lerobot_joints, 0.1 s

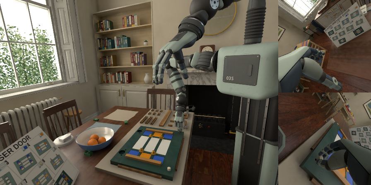R joints 116 80 -29 129 -35 11 -137, 196 -298 69, 2 -1 -100, 76 65 1, 7, tips 13 30 104, 20 50 105, 6 49 105, -8 35 47. L joints 157 0 30 95 29 -26 3, 554 70 484, 0 0 -100, -100 0 0, 81, tips 13 10 103, 18 -89 104, 3 -89 105, -11 -90 102. Torso joints 823. Base. Camera 802 386 539, -42 -88 -23, -90 44 -6
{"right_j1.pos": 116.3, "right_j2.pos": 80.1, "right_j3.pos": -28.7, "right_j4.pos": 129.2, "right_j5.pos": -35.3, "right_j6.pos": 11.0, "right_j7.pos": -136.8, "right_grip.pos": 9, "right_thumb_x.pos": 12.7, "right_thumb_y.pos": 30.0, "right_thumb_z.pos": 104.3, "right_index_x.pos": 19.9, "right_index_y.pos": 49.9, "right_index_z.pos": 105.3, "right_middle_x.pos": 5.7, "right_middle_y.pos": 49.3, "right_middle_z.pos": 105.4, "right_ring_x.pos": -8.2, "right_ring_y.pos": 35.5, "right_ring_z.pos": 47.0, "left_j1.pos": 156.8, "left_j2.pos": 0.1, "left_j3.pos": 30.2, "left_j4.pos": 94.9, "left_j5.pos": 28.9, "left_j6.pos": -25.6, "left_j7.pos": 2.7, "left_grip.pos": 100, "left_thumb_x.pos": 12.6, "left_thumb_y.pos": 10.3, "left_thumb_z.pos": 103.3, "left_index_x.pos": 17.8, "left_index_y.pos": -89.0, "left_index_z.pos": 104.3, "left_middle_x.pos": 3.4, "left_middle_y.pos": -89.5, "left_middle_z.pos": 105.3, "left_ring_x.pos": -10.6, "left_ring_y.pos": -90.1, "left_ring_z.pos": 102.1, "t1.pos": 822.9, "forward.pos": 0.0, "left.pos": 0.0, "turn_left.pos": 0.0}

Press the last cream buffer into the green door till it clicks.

{"right_j1.pos": 116.0, "right_j2.pos": 81.2, "right_j3.pos": -28.6, "right_j4.pos": 128.3, "right_j5.pos": -35.6, "right_j6.pos": 9.3, "right_j7.pos": -137.3, "right_grip.pos": 0, "right_thumb_x.pos": 13.6, "right_thumb_y.pos": 41.9, "right_thumb_z.pos": 100.4, "right_index_x.pos": 18.7, "right_index_y.pos": 44.1, "right_index_z.pos": 103.4, "right_middle_x.pos": 5.3, "right_middle_y.pos": 42.8, "right_middle_z.pos": 102.4, "right_ring_x.pos": -8.1, "right_ring_y.pos": 34.7, "right_ring_z.pos": 47.6, "left_j1.pos": 156.8, "left_j2.pos": 0.1, "left_j3.pos": 30.2, "left_j4.pos": 95.0, "left_j5.pos": 28.9, "left_j6.pos": -25.6, "left_j7.pos": 2.7, "left_grip.pos": 100, "left_thumb_x.pos": 12.6, "left_thumb_y.pos": 10.3, "left_thumb_z.pos": 103.3, "left_index_x.pos": 17.8, "left_index_y.pos": -89.0, "left_index_z.pos": 104.3, "left_middle_x.pos": 3.4, "left_middle_y.pos": -89.5, "left_middle_z.pos": 105.3, "left_ring_x.pos": -10.6, "left_ring_y.pos": -90.1, "left_ring_z.pos": 102.1, "t1.pos": 822.9, "forward.pos": 0.0, "left.pos": 0.0, "turn_left.pos": 0.0}
